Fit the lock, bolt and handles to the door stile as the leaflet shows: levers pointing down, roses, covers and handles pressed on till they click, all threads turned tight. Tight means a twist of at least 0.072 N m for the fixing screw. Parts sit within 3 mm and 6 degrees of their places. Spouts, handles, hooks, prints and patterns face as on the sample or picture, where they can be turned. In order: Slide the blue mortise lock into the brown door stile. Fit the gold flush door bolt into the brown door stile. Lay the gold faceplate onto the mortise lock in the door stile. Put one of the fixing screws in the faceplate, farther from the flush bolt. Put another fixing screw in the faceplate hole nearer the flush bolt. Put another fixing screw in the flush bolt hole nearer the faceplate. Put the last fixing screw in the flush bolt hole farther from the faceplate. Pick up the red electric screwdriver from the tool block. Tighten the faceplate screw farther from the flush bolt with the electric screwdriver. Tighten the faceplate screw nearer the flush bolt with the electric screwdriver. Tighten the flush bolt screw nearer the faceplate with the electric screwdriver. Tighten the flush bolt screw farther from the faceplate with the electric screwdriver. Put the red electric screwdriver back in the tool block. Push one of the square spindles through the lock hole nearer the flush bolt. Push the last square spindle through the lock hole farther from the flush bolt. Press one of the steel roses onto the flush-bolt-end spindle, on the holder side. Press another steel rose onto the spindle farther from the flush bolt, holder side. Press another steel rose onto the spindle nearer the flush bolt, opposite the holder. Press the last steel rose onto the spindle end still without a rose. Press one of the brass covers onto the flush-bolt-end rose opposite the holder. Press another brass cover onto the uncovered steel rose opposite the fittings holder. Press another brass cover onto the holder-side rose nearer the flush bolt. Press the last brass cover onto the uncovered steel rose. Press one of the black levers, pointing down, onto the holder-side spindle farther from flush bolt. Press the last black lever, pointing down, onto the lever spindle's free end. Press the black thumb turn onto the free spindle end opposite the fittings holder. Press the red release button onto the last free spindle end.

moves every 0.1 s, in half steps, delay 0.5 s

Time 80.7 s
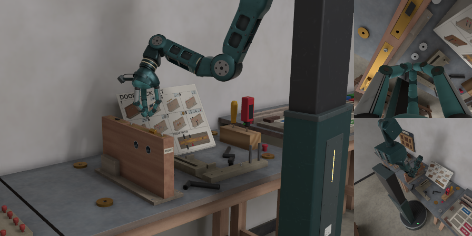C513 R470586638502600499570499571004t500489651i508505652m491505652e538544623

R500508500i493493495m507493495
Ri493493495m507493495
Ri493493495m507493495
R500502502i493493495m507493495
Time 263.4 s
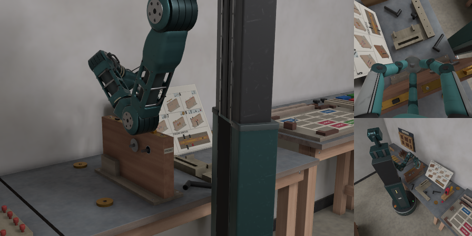C513 R469583636553583518487529405029t500477651i521512652m482510651e472577567

R478570407511476453500
R494584414511478453500
R507590423513482453500
R518584443511484455500
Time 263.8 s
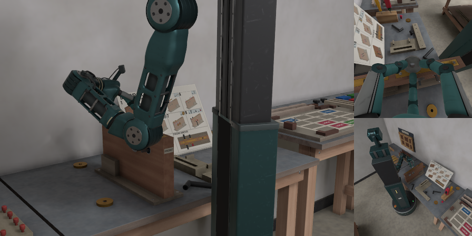C513 R462582613572559536514538409029t500477651i521512652m482510651e476582550

R523570460509486459500
R525548482506492472500
R520528497503496482500
R512512503
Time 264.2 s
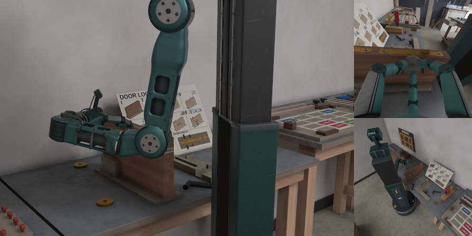C513 R458594595580530552541536416029t500477651i521512652m482510651e484584541

R506504504t500507497i490494495m508495496
R504500504
hold
hold
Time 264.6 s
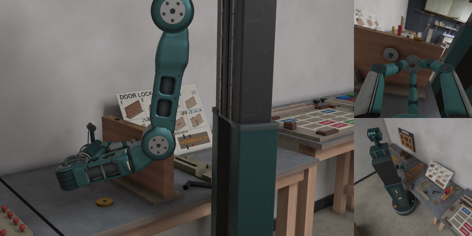C513 R462608586579503561558528424029t500477651i521512652m482510651e487585540

R500500500
hold
hold
R506502504502498498500
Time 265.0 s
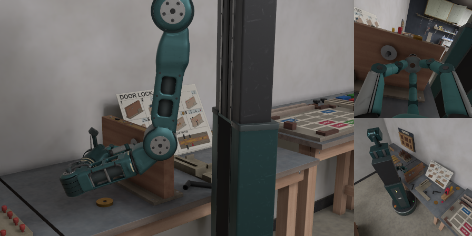C513 R464609587579500562559526424029t500477651i521512652m482510651e488585540

R513506507504498496500
R519506511504498496500
R521502515
R521500517
R521498517
R515500513
R513500509
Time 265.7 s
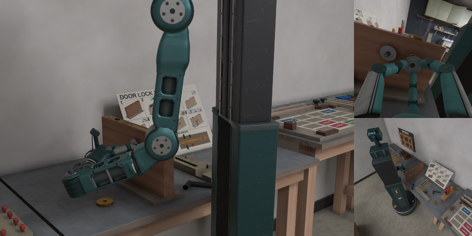C513 R465610587578499562560526425029t500477651i521512652m482510651e489585540

R511500507
R509500507
R506500506500500498500
hold
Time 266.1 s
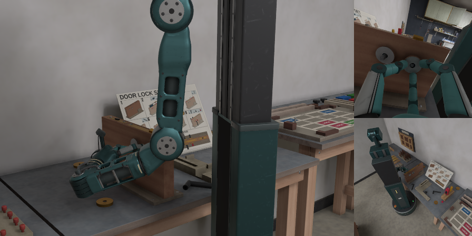C513 R469610591578498562561526425029t500477651i521512652m482510651e493585540

Ri489494495m509495496
Ri490494495m508495496
Ri490494496
R504500504
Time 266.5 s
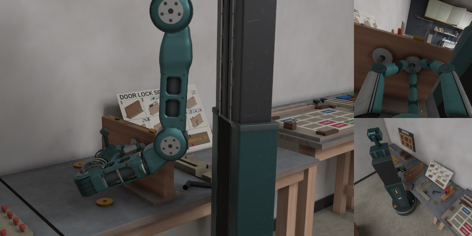C513 R471610592578497562561526425029t500477651i521512652m482510651e495585540

R509500507
R515500511i489494495m509495496
R519500515t500509497i488493495m511494495
R523500516t500510496i486492493m512493494
R525500520t500511496i485491493m513492494
R525500520
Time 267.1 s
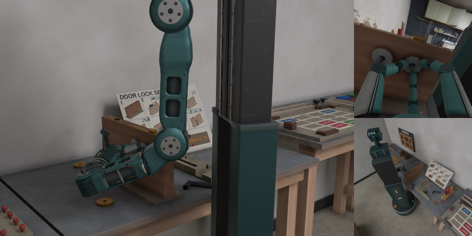C513 R472610593578497562561526425029t500477651i521512652m482510651e496585540

hold
R523500520
hold
R523500518
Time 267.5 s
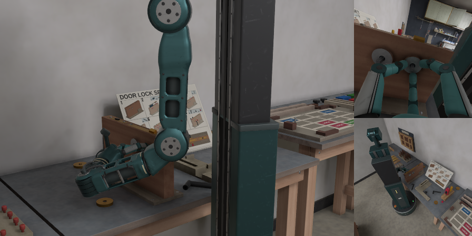C513 R472610593578497563561526425029t500477651i521512651m482511651e497585540

R517500515
R511500509i485492494
R504500506t500505498i491495496m507496497
R502500502t500495500i501500499m497502500
R500500502t500489501i508505501m489506502
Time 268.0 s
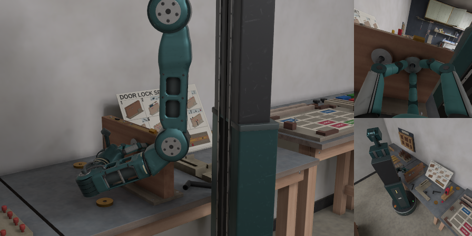C513 R472610593578497563562526426029t500478651i521512651m482511651e497585540

R500500500t500487501i509505501m487507502
R496500496t500487502
R489500493t500496501
R479500483m499501500
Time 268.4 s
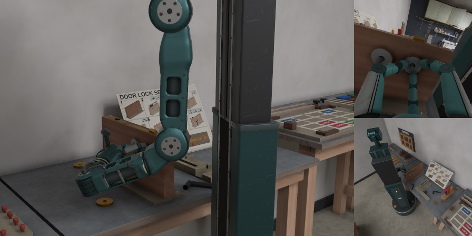C513 R472610593578497563561526425029t500477651i521512651m482511651e496585540

R468500474500500502500t500498500i504502500m497502500
R462500473495500510500
R464502476487502521500
R469504482478504534500
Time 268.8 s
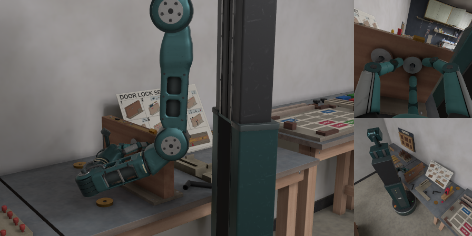C513 R472610593578497562561526425051t500465652i529517652m471517652e496585540

R473506488473504540500
R473508492471504544500
R473512492471504544500
R473514492473504544500
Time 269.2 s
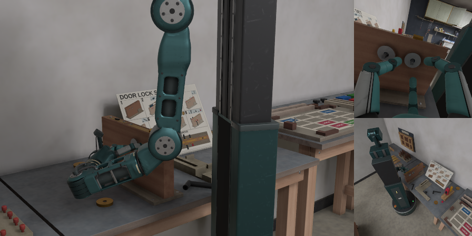C513 R466610588578499563561526425058t500462653i532519652m468519653e491585540

R475514492473504544500
R477514490473506544500
R477516490473508544500
R477518490475508546500
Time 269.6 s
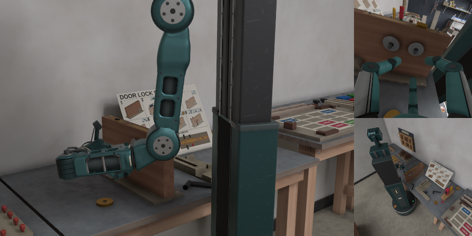C513 R460612585575531558551528419060t500462653i533519652m467519653e490585540

R477518490475508546500
R477518490473508544500
R475518492471508544500
R477520492471508544500
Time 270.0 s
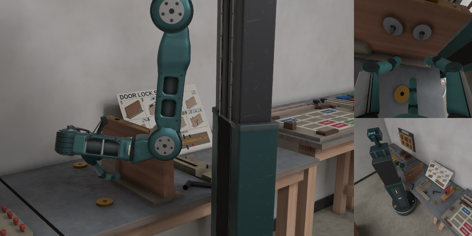C513 R454616583562563546540525412060t500461653i533519652m467519653e491585540

R479522493473508542500
R482520495475508538500
R486516497478506534500
R494516496484504525500
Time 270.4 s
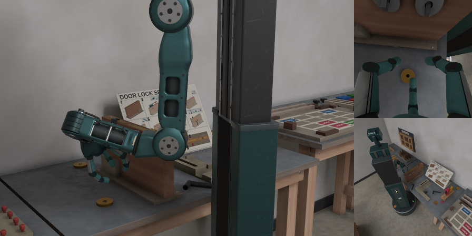C513 R449621580540587529527519406060t500461653i533519652m467519653e495585540

R498514498491504515500
R500512498496502506500
R500508500
R500506500
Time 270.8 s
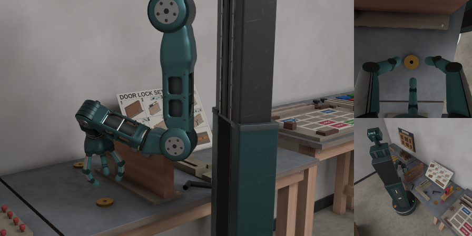C513 R443625578513599509518506402060t500461653i533519652m467519653e501585539

hold
R500502500
hold
hold
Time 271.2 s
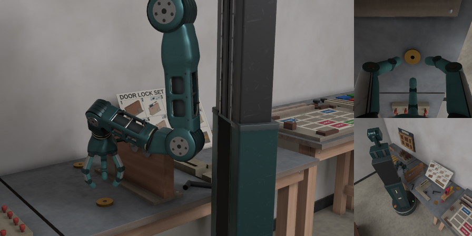C513 R442628578500600500514500401060t500461653i533519652m467519653e505585537

hold
R500510500
R500522500
R498538502
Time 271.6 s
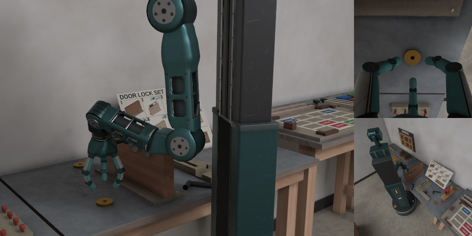C513 R442629578500600500515500401060t500461653i533519652m467519653e505585537

R498548502
R498544500
R500534500t500503500i498499500m503498500
R500524500t500505500i496498500m505497500
R502520500t500505500
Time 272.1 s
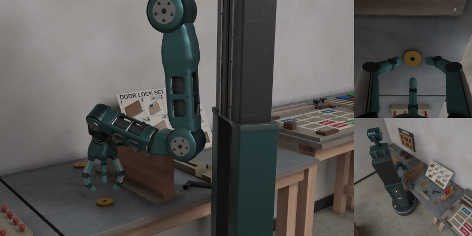C513 R442632578500600500515500401060t500461653i533519652m467519653e505585537

R500512500t500505500i496498500m505497500
Rt500505500i496498500m505497500
Rt500505500i496498500
Rt500505500i496498500m505497500
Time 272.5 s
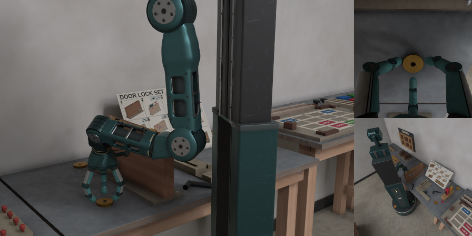C513 R442640578501600500515500401058t500463653i533519652m468519653e505585536

R500500500t500500499i496498500m505497500
R500502500498500500500t500499500i499500501m501500500
R500502500t500506498i495497498m506496497
Ri493496497m508496496
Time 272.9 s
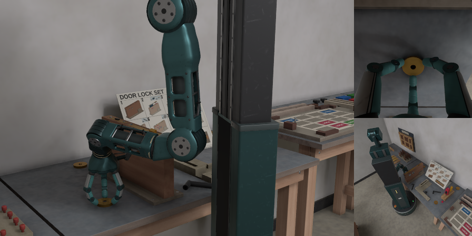C513 R442642578500600500515500401045t500469653i528516652m474515653e506584536

Rt500507498
Rt500504499i493496498m508495497
Rt500505498i492495497m509495496
Rt500506498i491495497m510494496
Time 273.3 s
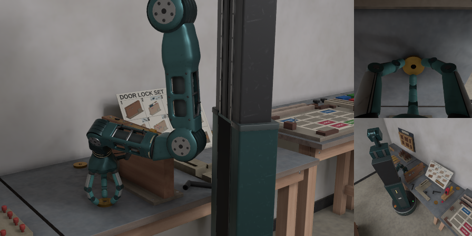C513 R442642578500600500515500401041t500471652i526515653m476514653e506584536

R500500500t500507498i490494496m511493495
R500490500i489493496m512493495
R500478500t500508497i487493495m514492494
R500466500504502496500t500509496i486492494m515492493
R500462502509502487500
R499462510518500477500t500511495i485491493m516491492
R499464518526498468500
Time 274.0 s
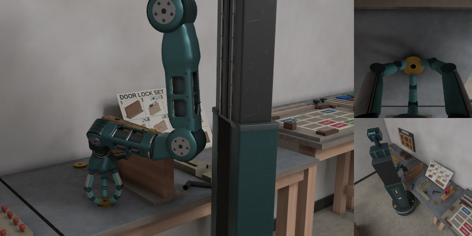C513 R442642578500600500515500401037t500475651i525514652m477513652e505585536

R502468524531498462500
R506470528533498458500
R506472528533500458500
R508474526533500458500
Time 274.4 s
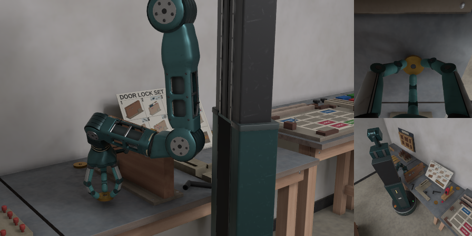C513 R442636578504600503514502401036t500475651i525514652m477513652e504585537

R506474524533502458500
R506472524533504460500
R506470522535504459500
R508468522535502459500
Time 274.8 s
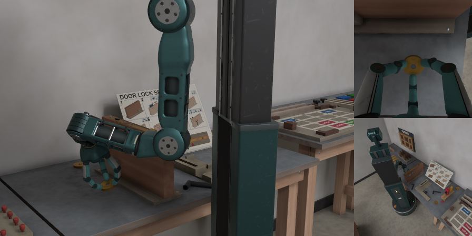C513 R443629583529593523518518403036t500475651i525514652m477513652e494585540

R508466522535500459500
R512466523533498460500
R514470527531498458500
R516474529529498458500
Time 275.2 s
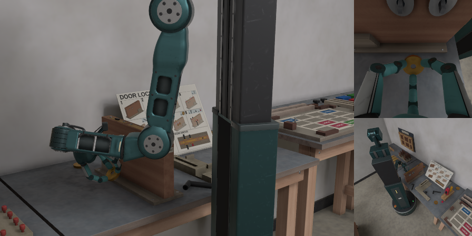C513 R445623589554573542524535409036t500475651i525514652m477513652e484584541

R516480527527500460500
R518486523524500466500
R515492517516500477500
R513496513511500485500
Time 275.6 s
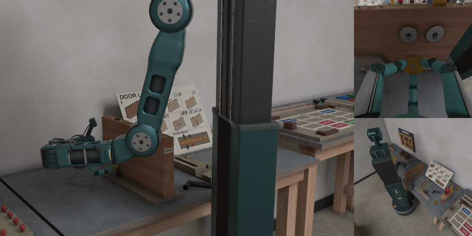C513 R447615594571542556536547420036t500475651i525514652m477513652e476583542

R511498509506500494500
R506498506
R504500504
hold
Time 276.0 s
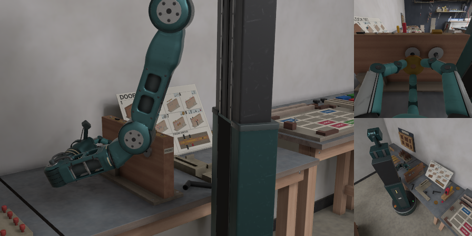C513 R451610600578509562550550429036t500475651i525514652m477513652e472581543

hold
hold
R508502505
R515502511502500498500
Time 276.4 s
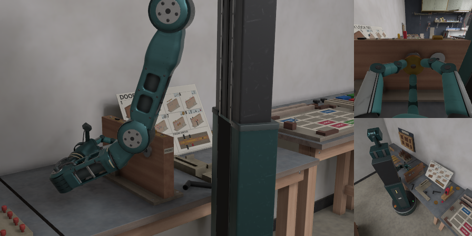C513 R453609602579500562554550432036t500475651i525514652m477513652e472581544

R519502515502502498500
R519500515
R519500515
R515500511
R513500509
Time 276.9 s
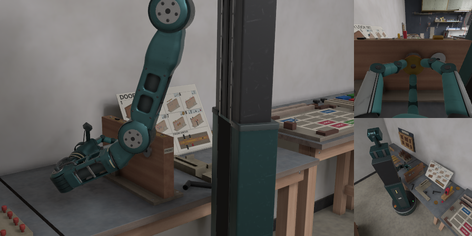C513 R454609602579500562553550432036t500475651i525514652m477513652e472582544

R509500507
hold
R502500502
hold
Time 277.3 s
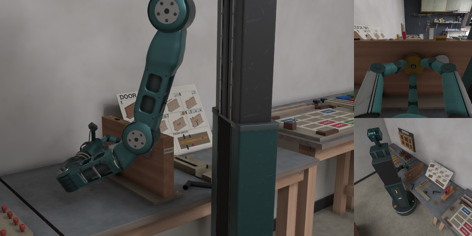C513 R458609605579499561553550432036t500475651i525514652m477513652e475582545

hold
R504500504
R509500507
R515500511
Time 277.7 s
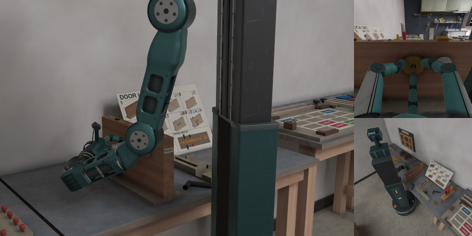C513 R460609607579499561553550432036t500475651i525514652m477513652e477583545

R519500515
R523500516
R525500520
R525500520
hold
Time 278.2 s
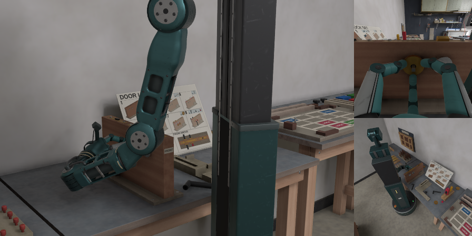C513 R460609607579499561553550432036t500475651i525514652m477513652e477583545

R525500520
hold
R525500518
R519500515
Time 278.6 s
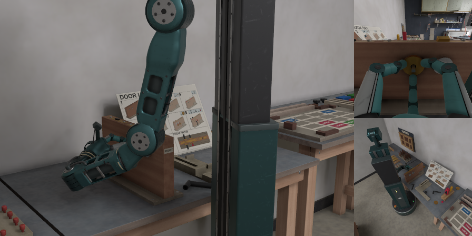C513 R460609607579499562554550432037t500476651i525514651m477514652e479583545

R513500509t500510497
R506500506t500505499i490494497m510494496
R504500502t500494501i501500500m499501500
R502500502t500487502i507504501m491505501
R502500500t500485502i509505501m489506501
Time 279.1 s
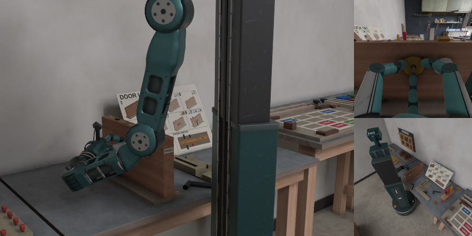C513 R460609607579499562554550432037t500475651i525514651m477514651e479583545

R498500498t500486502i509505501
R491500493t500495500i504502500m496502500
R479500483t500500499i501501500
R466500476500500502500t500502500
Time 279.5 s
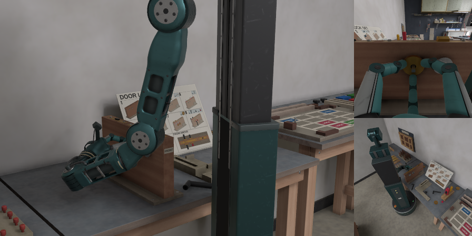C513 R460609607579499561554550432038t500475651i525514651m476514651e478583545

R453496483497500510500
R446490498491500521500
R438478526484502535500
R431470551481504543500
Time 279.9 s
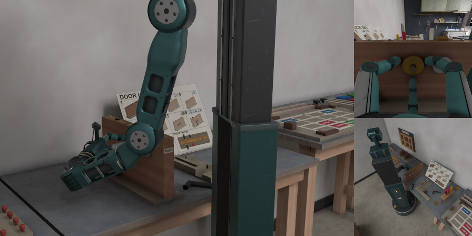C513 R459609606579499561553550432062t500460653i533519652m467519652e477583545

R428464567477504548500
R429464573477504548500
R433464573475502548500
R437464569475502546500
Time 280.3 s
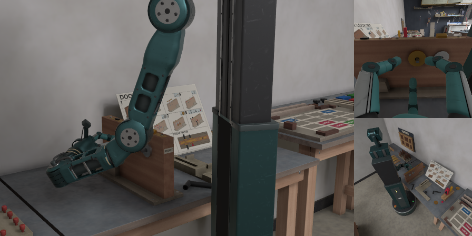C513 R449608604579509561548552430060t500462653i533519652m467519652e470581545

R438462566475500546500
R442462566475498544500
R450468560477498540500
R459476549480498531500
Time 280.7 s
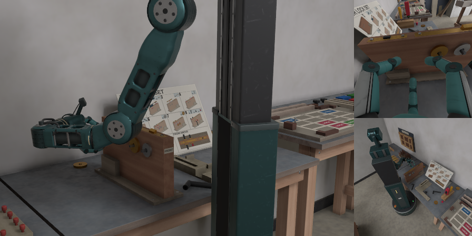C513 R434602618572544554528553420060t500462653i533519652m467519652e461577551

R470482532488498523500
R483490519493498515500
R493494509496500506500
hold
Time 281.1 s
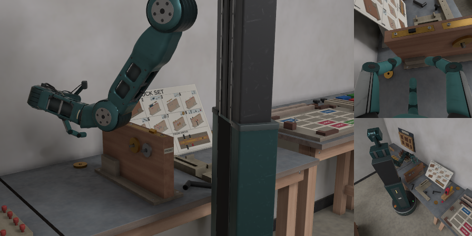C513 R422596631553573543512544411060t500462653i533519652m467519652e453570560

hold
hold
hold
R500502498
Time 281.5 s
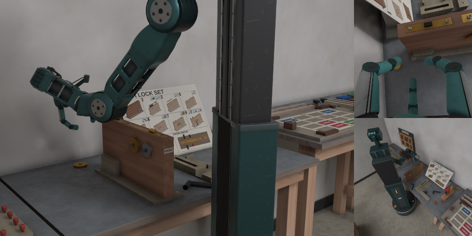C513 R416593637541584537507537407060t500462653i533519652m467519652e449566567

R500508498e502508498
R500518500e502520500
R500530500e500532500
R500542500e502542500
R500552500e502546498
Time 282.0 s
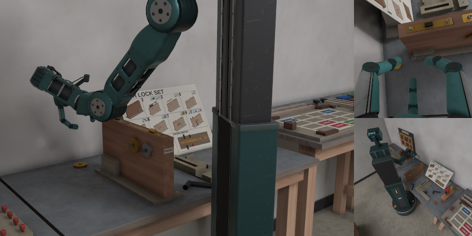C513 R416593638541584536506537407060t500462653i533519652m467519652e449565568

R500556500e502548498
R500550500e502546500
R500544500e502544500
R500542500e500544500
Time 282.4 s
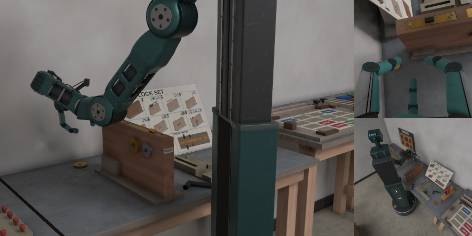C513 R416597637541584536506537407060t500462653i533519652m467519652e449569568

R500542500e500546500
R500546500e500548500
R500548500e502548500
R500548500e502548500
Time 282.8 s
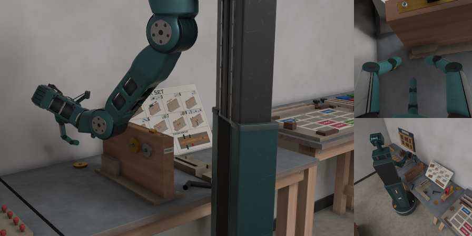C513 R416608637541584536506537407060t500462653i533519652m467519652e449578567

R500544500e500546500
R500544500e500546500
R500544500e500546500
R500540500e500546500
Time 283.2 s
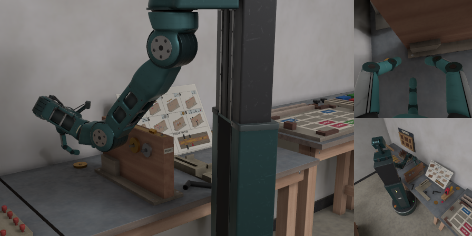C513 R416618637541584536506537407060t500462653i533519652m467519652e449588567

R500530500e498542500
R500516500
hold
hold
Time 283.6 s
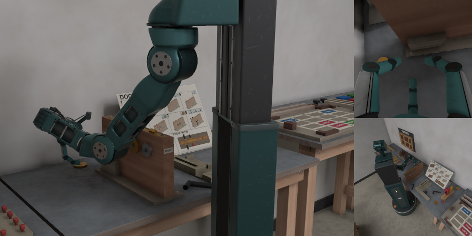C513 R416627637541584536506537407060t500462653i533519652m467519652e449597567

hold
hold
hold
R496500504496496502500
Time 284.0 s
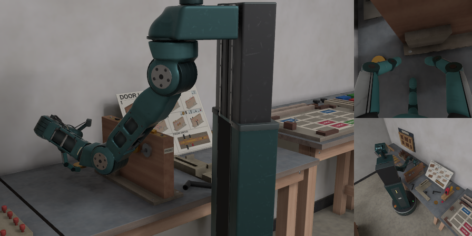C513 R416632637541584536506537407060t500462653i533519652m467519652e449605568

R489498513492494505500
R478492530484488507500
R467490544477484512500
R460484563471482518500
R461482575468484526500
R472478584468490532500
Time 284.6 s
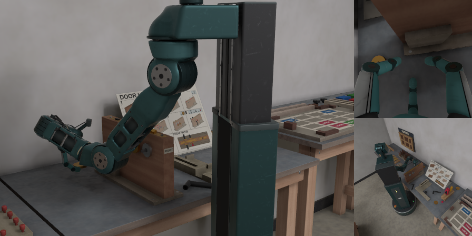C513 R416633638540584536507536407060t500462653i533519652m467519652e449605568

R486480585470496536500
R495486573474500534500
R498494554480500525500
R498502532487502517500
